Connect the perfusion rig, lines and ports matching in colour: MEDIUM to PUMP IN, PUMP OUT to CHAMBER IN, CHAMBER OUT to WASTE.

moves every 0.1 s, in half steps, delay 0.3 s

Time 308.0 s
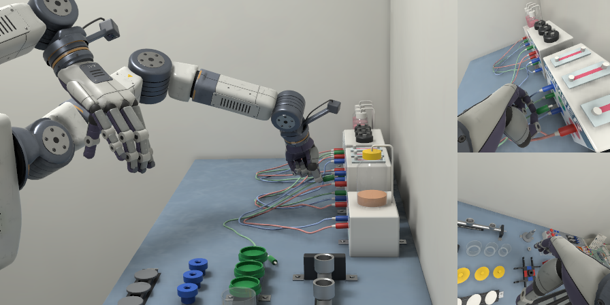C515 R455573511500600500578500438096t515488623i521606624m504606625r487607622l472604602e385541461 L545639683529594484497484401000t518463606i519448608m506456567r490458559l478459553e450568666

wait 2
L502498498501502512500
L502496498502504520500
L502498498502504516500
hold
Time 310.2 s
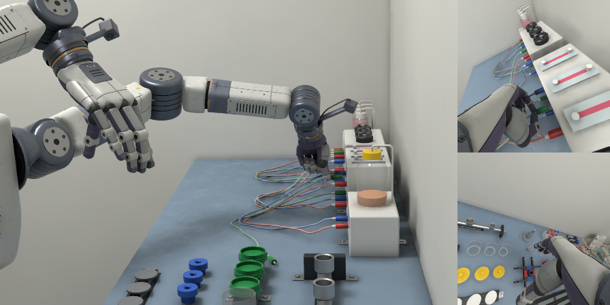C515 R455572511500600500578500438096t515488623i521606624m504606625r487607622l472604602e385541461 L550638682519597485497485401000t517463606i519448608m506456567r490458559l478459553e456577664

Lt502494497i501506496m500500499r500500499l501500499
hold
Li501507496m500500497r500499498l500499498
hold
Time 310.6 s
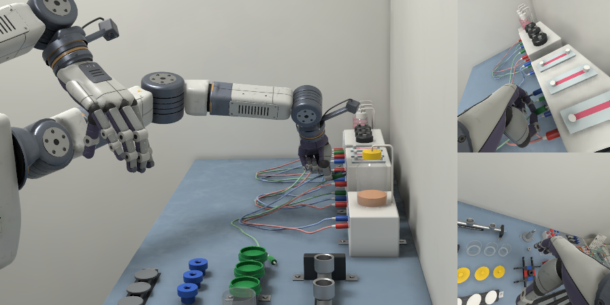C515 R455572511500600500578500438096t515488623i521606624m504606625r487607622l472604602e385541461 L551638682519597485497485401000t517462606i520448608m506456567r490458559l478459553e457580664

hold
L500500500
L496500501
L490500501500500498500
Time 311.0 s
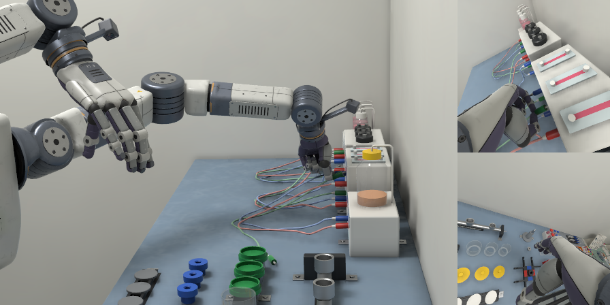C515 R455572511500600500578500438096t515488623i521606624m504606625r487607622l472604602e385541461 L551638682520597485497485401000t517462606i520448608m506456564r490457557l478458551e457580664

L482502500499498496500t501496498i500505497m500499499r500500499
L478506499497498488500t501497499i500503498m500499500
L478510499498496484500m500500502r500501501l501501501
L484508500r500501502l501501502
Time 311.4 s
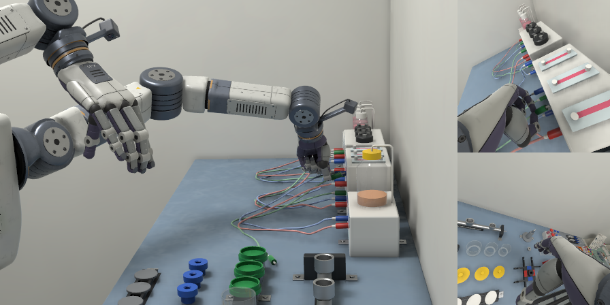C515 R455573510500600500578500438096t515488623i521606624m504606625r487607622l472604602e385541461 L550638682521597485496485401000t517462606i520448608m507456564r490457557l478458551e456577664

L494504499499500496500m500501502
hold
Lm500500501r500500501l500500501
Lm500500501
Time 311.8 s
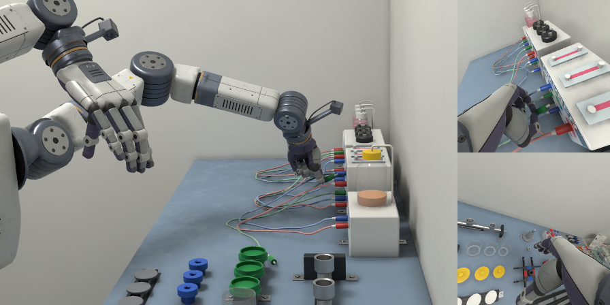C515 R455572511500600500578500438096t515488623i521606624m504606625r487607622l472604602e385541461 L546640682529594484497484401000t517463606i520448608m506455565r490458558l479459553e451569666

hold
hold
L500500500
hold
hold
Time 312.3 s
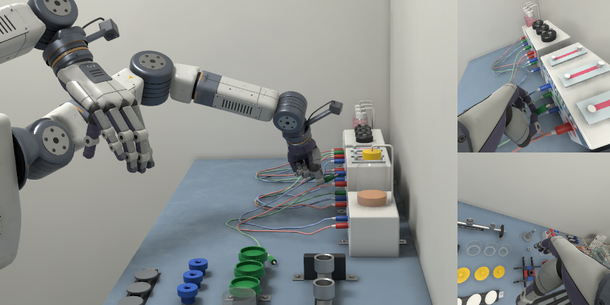C515 R455572511500600500578500438096t515488623i521606624m504606625r487607622l472604602e385541461 L546640682529594484497484401000t517463606i520448608m506456566r490458559l478459554e451569666

L492484499e496482498
L484468498
L478460485504506499500
L473468471507514495500
L473482454509522493500
L477494443511528491500
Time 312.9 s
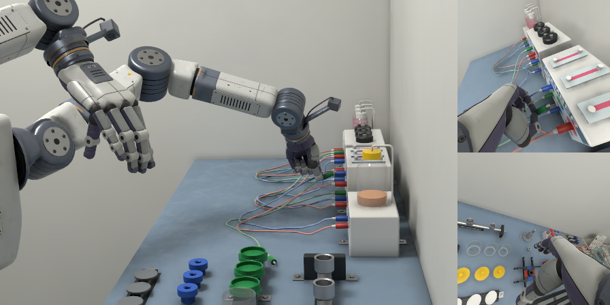C515 R455573511500600500578500438096t515488623i521606624m504606625r487607622l472604602e385541461 L545637682529594484497484401000t517463606i520448608m506456566r490458559l478459554e449565666

L478504435511528491500
L480512437509524491500
L484528450507522493500
L488546466507520493500
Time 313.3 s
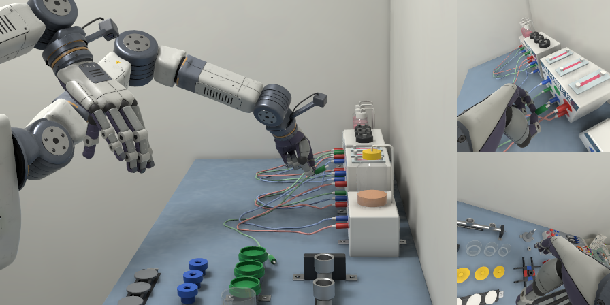C515 R455572511500600500578500438096t515488623i521606624m504606625r487607622l472604602e385541461 L540632673532594486482491402000t517463606i520448608m506456566r490458559l478459554e442557666

L494558483
L499564496
L500564500500500500500
L500560500
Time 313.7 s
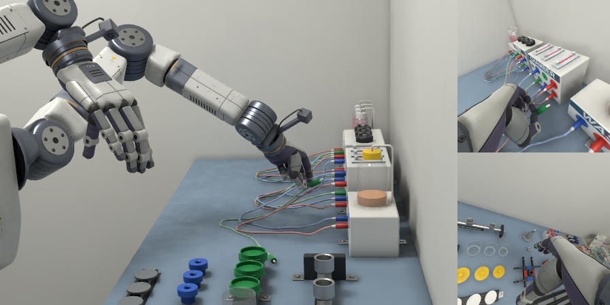C515 R455572510500600500578500438096t515488623i521606624m504606625r487607622l472604602e385541461 L536638662535593486466499406000t517463606i520448608m506456566r490458559l478459554e441555666

L500548500
L500538502
L500530500
L500526500i500503498m500500501
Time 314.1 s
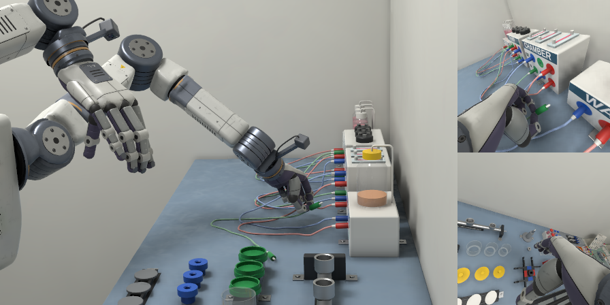C515 R455572511500600500578500438096t515488623i521606624m504606625r487607622l472604602e385541461 L536651661535593486464500407000t517463606i520448608m506456566r490458559l478459554e445561667

L500518500t500499499i499500499m500501502r500501502l500500501
Lt500502500i499494500m500501505r500500503l501502503
Lt500505501i498491500m500500506r500501506l500501503
Lt500506500i499491500m500500505
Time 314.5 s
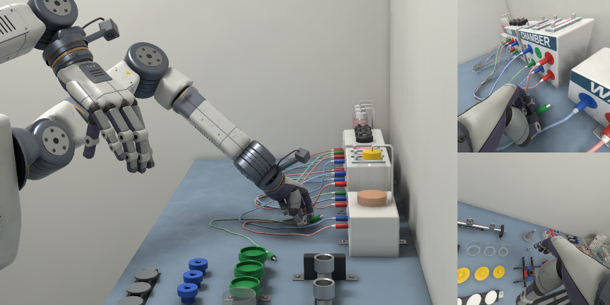C515 R455572511500600500578500438096t515488623i521606624m504606625r487607622l472604602e385541461 L536658662535593486464500407000t517463606i520448608m506456567r490458559l478459554e447565667

Lt500504500r500501503l500500502
Lm500500502
Lr500500501l500500502
hold
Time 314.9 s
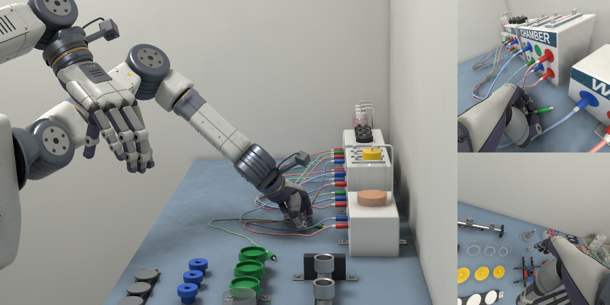C515 R455572511500600500578500438096t515488623i521606624m504606625r487607622l472604602e385541461 L536659662535593486464500407003t518467607i518440608m507456573r490459565l478460557e448565667

hold
L501504504499510494500l501500501
L501510506495518489500t500495500i500505500
hold
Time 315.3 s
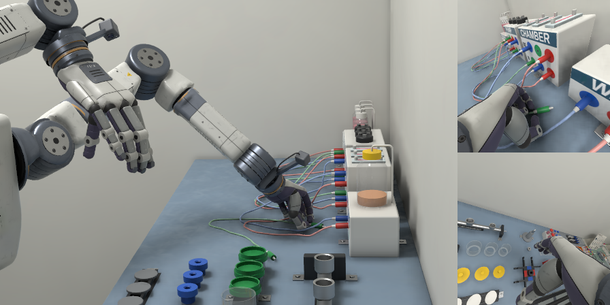C515 R455572511500600500578500438096t515488623i521606624m504606625r487607622l472604602e385541461 L536659662535593486464500407006t517468606i518438608m507457574r490460566l478461559e448565667

Li501505500
L500502498500502500500i501505500
Li501505500
Lt500499500i501505500
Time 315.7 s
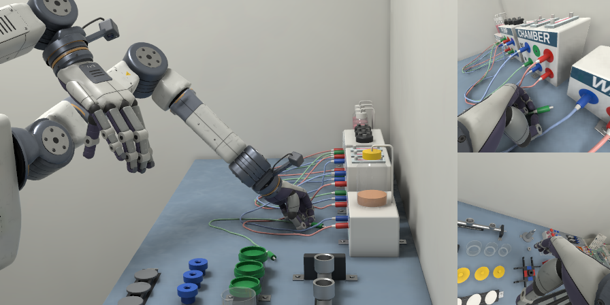C515 R455572511500600500578500438096t515488623i521606624m504606625r487607622l472604602e385541461 L536660662539590482457500410001t518465606i518441608m507456574r490459566l479461560e446564667

Lt500503500i499500500
Lt500499499i500503498m500500499r500500499
Lt500496498i500504497m500500497r500500497l500500498
L500502500
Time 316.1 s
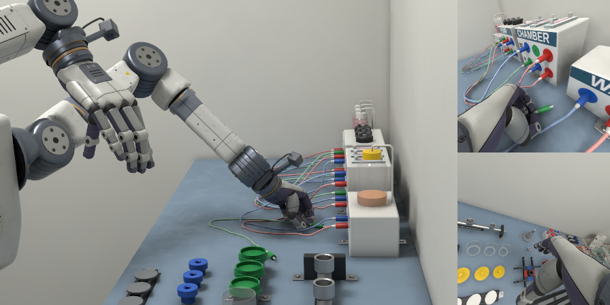C515 R455572510500600500578500438096t515488623i521606624m504606625r487607622l472604602e385541461 L536660662538590481456500410000t518463606i519446608m507456574r490459566l479461560e446564668

Lm500500497r500500497l500500497
Lt500498499i501503499m500500497r500500497
Lm500500497l500500498
L500498500m500500497r500500497l500500498
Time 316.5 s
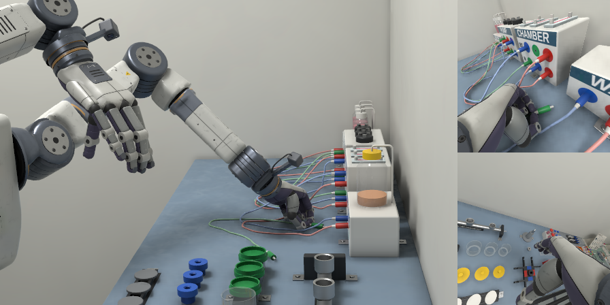C515 R455572510500600500578500438096t515488623i521606624m504606625r487607622l472604602e385541461 L536660662538590481456500410000t518463606i519447607m507456572r490459564l479460558e446564668

L500480500m500500497r500499498l500499498
L498456502
L496438501
L496432501
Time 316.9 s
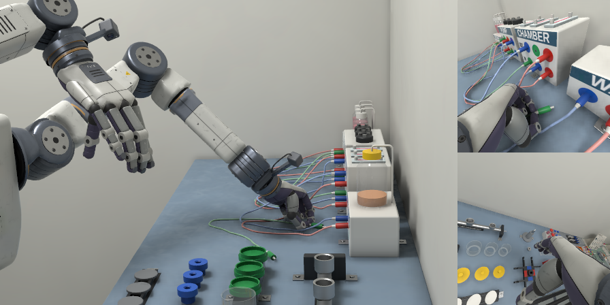C515 R455572511500600500578500438096t515488623i521606624m504606625r487607622l472604602e385541461 L536659662538591481456500410000t518463606i520447608m507456568r490460561l479460555e446564668

L495430505498494502500
L496428514496490503500e480452485
L499428528495484505500
L501432540493482505500
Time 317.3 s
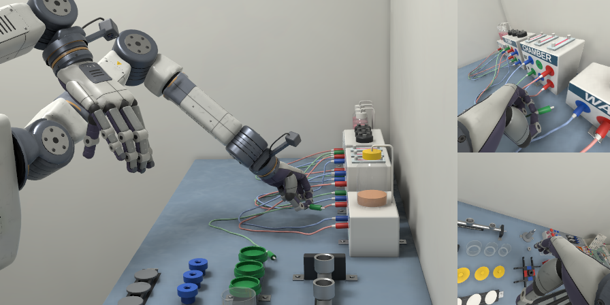C515 R455572510500600500578500438096t515488623i521606624m504606625r487607622l472604602e385541461 L536647662538590481457500410000t518463606i520448608m507456567r490459560l479459554e442557667

L502442551491476507500
L503454557491470507500
L507490555489468509500
L514526554489468509500
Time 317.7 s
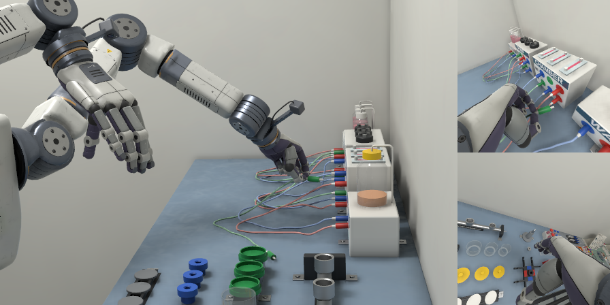C515 R455572510500600500578500438096t515488623i521606624m504606625r487607622l472604602e385541461 L535632669538591482468495405000t518463606i520448608m507456567r490459560l479459554e437548664

L525546543491474507500
L535548528495482505500
L539538511
L534524500500496500500
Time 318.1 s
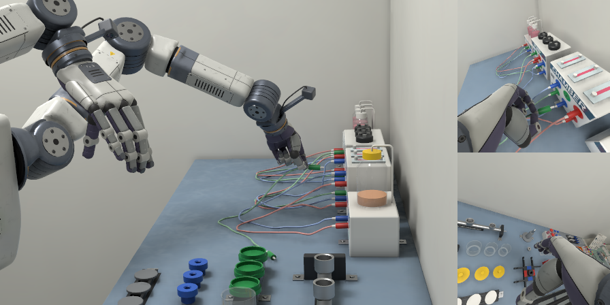C515 R455572510500600500578500438096t515488623i521606624m504606625r487607622l472604602e385541461 L537632681536592483491486401000t518463606i520448608m507456567r490459560l479459554e440550664

L520510498
hold
hold
L500498500
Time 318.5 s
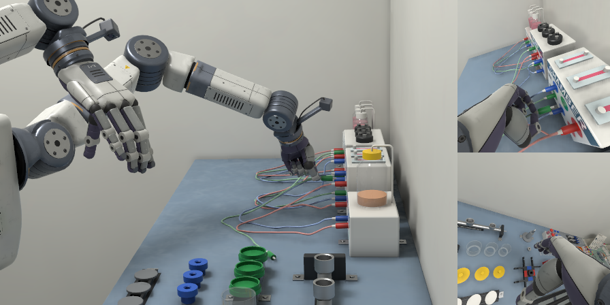C515 R455573511500600500578500438096t515488623i521606624m504606625r487607622l472604602e385541461 L544639683535592484497484401000t518463606i520448608m507456567r490459560l479459554e448560665

hold
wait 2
L512498497
L523498495
L523500495
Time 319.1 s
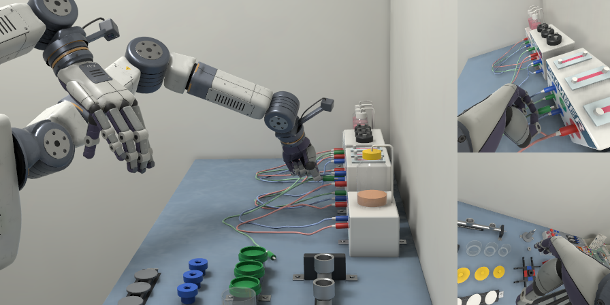C515 R455572511500600500578500438096t515488623i521606624m504606625r487607622l472604602e385541461 L545639683536592484497484401000t518463606i520448608m507456567r490459560l479459554e449561665

L517502496
L518500498
L520500498
L516500498
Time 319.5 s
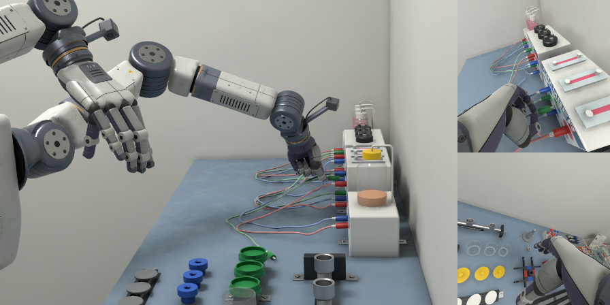C515 R455572511500600500578500438096t515488623i521606624m504606625r487607622l472604602e385541461 L548638682536592484497484401000t518463606i520448608m507456567r490459560l479459554e451564664

Lt501497499
Lt501496498i500504498m500499499r499499499l500500499
Lt501495498m500499498r499499498l500499498
Li500505498r500499497
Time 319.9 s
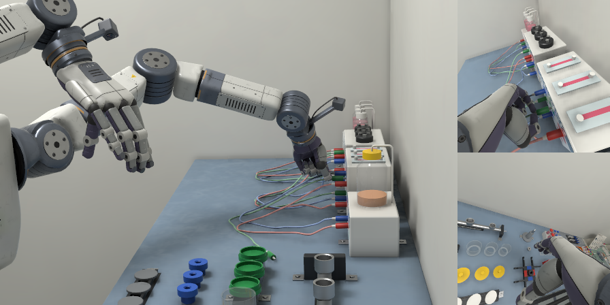C515 R455572511500600500578500438096t515488623i521606624m504606625r487607622l472604602e385541461 L551638682535592484498484401000t517463606i520448607m507456567r490459560l479459554e453568664

Lt502494497i501505497m500500498l500499498
Li501506497m500500498r500499498
hold
hold
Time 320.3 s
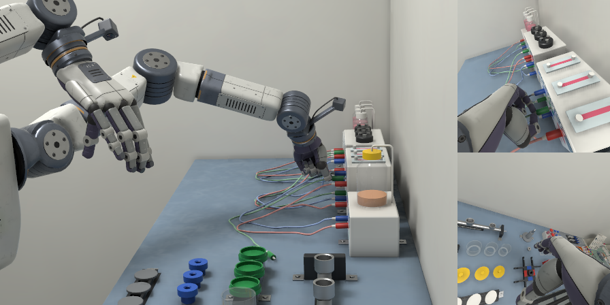C515 R455572511500600500578500438096t515488623i521606624m504606625r487607622l472604602e385541461 L551638682536592484497484401000t517463606i519448607m507455565r490458558l478459553e453568664

L509500495
L513498492
L519500490
L525502491
L527502491
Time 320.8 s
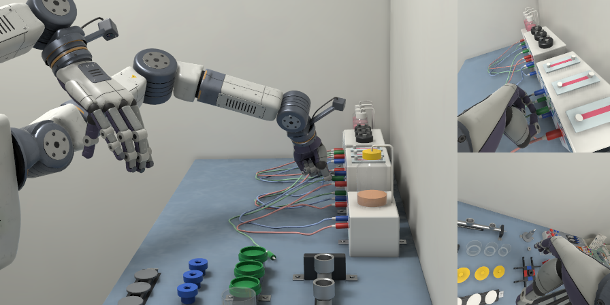C515 R455572511500600500578500438096t515488623i521606624m504606625r487607622l472604602e385541461 L551638682536592484498484401000t517463606i519448607m507455563r490457556l478458551e453568664

L527504491
hold
hold
hold
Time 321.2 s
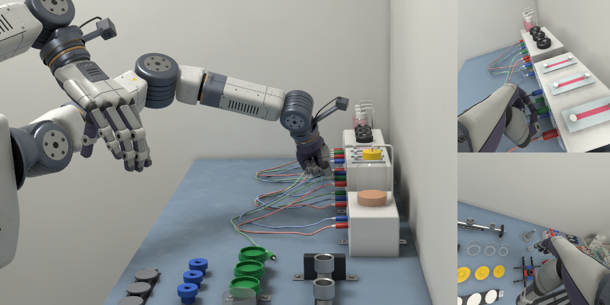C515 R454572511500600500578500438096t515488623i521606624m504606625r487607622l472604602e385541461 L553638682535592485498484401000t517463606i519447607m507455563r490457556l478458551e455571664

L526502489
L528502485
L532502484
L536502484
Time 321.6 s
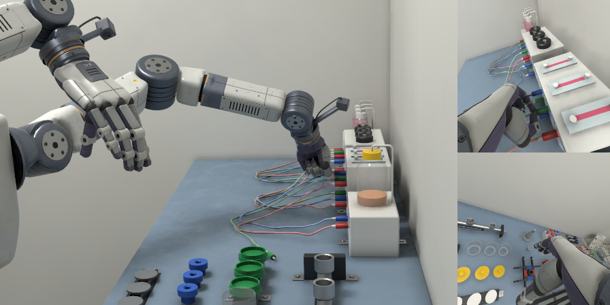C515 R454572511500600500578500438096t515488623i521606624m504606625r487607622l472604602e385541461 L553638682535592485498485401000t517462605i519447607m507455563r490457556l478458551e455571664

L538504485
L540504483
hold
L540504485
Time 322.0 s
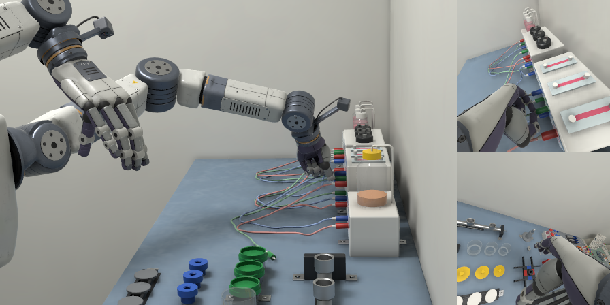C515 R453572511501600500578499438096t515488623i521606624m504606625r487607622l472604602e385541461 L553638681535593485499485401000t517461605i519446607m507455563r490457556l478458551e456573663

L529502490
L517502494
L508502499
L500502500
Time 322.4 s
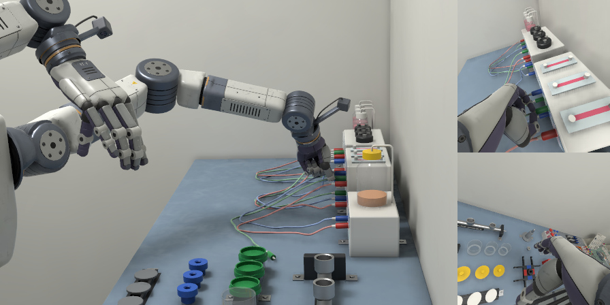C515 R453572511501600500578499438096t515488623i521606624m504606625r487607622l472604602e385541461 L553638681535592485499485401000t517461605i519445607m507455563r490457556l478458551e456574663

L498502500
hold
hold
L502500498
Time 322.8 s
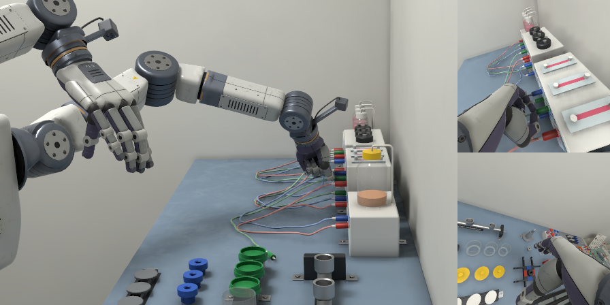C515 R455572510500600500578500438096t515488623i521606624m504606625r487607622l472604602e385541461 L553638682536592484497484401000t517462606i519447608m507455563r490457556l478458551e454569664

L502500498
L502500498t501497499i501503498m500500502r500501502l501501501
Lt500502500i499496499m500500504r500504504l501502505
Lt500505501i499491500m499501510r500502508l501502507
